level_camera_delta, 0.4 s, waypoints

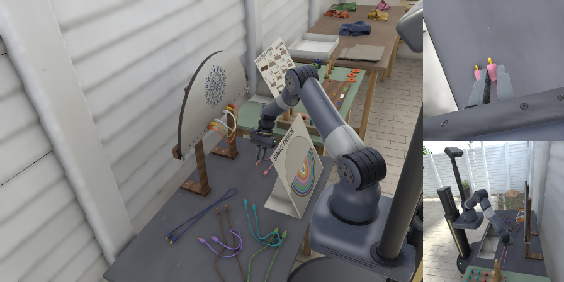R 124 974 1200, -25 90 -36, -81 1 59, 13. Base. Camera 1040, -6 57 82, 99 10 0

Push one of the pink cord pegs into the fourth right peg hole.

R487398517503547494487 B500500500
